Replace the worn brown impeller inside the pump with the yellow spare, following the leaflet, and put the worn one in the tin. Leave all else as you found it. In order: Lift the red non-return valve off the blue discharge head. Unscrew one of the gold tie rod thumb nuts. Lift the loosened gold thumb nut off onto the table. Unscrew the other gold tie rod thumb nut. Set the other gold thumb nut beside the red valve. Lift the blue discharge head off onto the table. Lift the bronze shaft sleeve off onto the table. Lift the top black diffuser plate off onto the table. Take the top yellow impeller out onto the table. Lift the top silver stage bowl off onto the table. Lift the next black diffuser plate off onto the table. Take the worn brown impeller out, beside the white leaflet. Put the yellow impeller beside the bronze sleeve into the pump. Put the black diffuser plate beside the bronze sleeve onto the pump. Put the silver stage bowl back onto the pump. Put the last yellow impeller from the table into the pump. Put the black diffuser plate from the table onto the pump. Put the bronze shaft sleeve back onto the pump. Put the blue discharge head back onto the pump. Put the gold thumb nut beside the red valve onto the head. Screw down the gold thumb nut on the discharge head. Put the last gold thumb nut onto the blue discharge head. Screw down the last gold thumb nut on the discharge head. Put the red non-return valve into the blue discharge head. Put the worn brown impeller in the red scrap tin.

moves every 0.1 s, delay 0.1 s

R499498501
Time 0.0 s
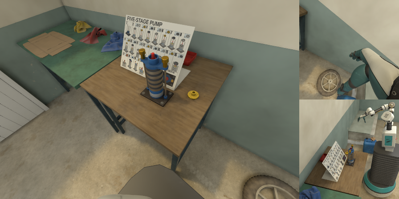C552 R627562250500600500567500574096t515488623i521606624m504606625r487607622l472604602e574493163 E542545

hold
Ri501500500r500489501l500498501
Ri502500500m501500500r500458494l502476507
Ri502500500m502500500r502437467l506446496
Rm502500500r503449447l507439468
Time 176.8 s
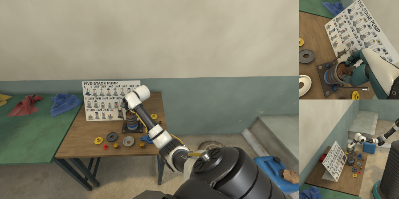C541 R469649390500600500433500574031t515524625i524570625m506570625r490540566l478539560e523626308 E458541

hold
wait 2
Rt500508500i500495500m500494500
Rt500512500i500489500m500488500
Rt500509500i500489500
Rt501506498i499499499m500499499l501500499
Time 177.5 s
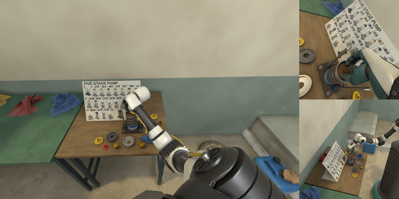C541 R469650390500600500433500574021t515529625i524565625m506564626r490540566l478539560e523626307 E458541

Rt501515494i499499498m500498497r500500497l501500498
Rt502524490i498494497m500493495l501500497
Rt502524490i499491497m499491495r500500497
Rt502524491i499489497m499490496r500500497l501500497
Rr500500497
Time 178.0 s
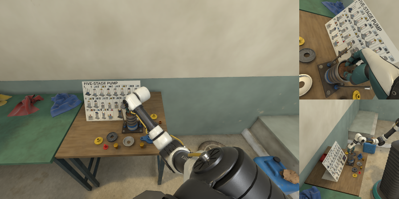C541 R469650390500600500433500574013t515533624i523562624m506561624r490540563l479539557e523626307 E458541

Rr500500497l500500498
R499497500500499500500r500500497l500500498
R499497500500494500500l500501498
R499497500500489500500
R499497500501484500500r500501498l500501498
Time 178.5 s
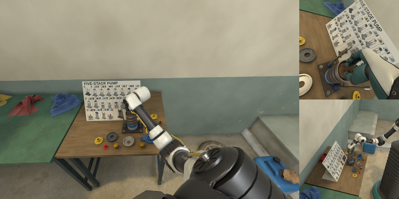C541 R469650390500600500431500572013t515533624i524560624m505560624r490540559l479539553e524626308 E458541

R498497500501481500500
R498497500500482500500
R498496500500487500500t499525490r500501499l500501499
R498495499500496501500
R498492499500505501500t497525490i498490496m501494497r499502499
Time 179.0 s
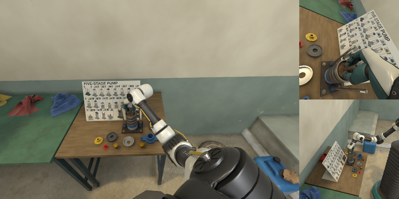C541 R469650390501600500414501552012t518533624i524561625m505559624r490541557l478541551e526623312 E458541

R498484499
R498475500501503500500
R498464500t500524491m500491496
R497455500
R489452502501502500500
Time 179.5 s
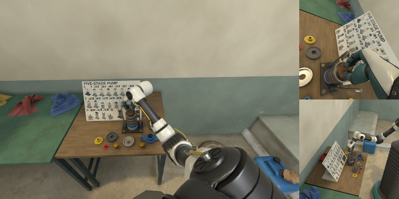C541 R469643390500600500417501556013t515533624i524560624m506561624r490543556l478541551e526622313 E458541

R478454504500505501500
R461464507500508501500
R450481507500510500500
R444497504500511499500t503523491m499488495
R446510499501511500500
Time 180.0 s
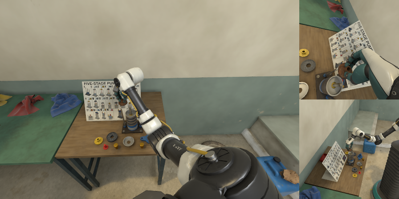C541 R456626393500600500423500564012t513534624i524560624m507562625r490543556l478541551e508615317 E458541

R453526494501510500500
R461538490501510500500
R471548490501509500500t505523491
R479553492501507500500
R487556495500509500500
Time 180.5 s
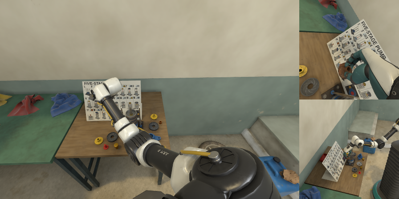C541 R434640391500600500435500576012t513534624i524560624m506562625r490543556l478541551e490614308 E458541

R491557496500511500500
R495557497501512500500
R496557496501511500500
R498553497501509501500
R499547498501508501500
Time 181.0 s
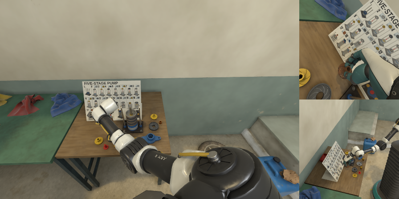C541 R430669390501600499450501586012t514534624i524561624m506562625r490543556l478541551e487615303 E458541

R500534499
R500522499
R500509499
hold
hold
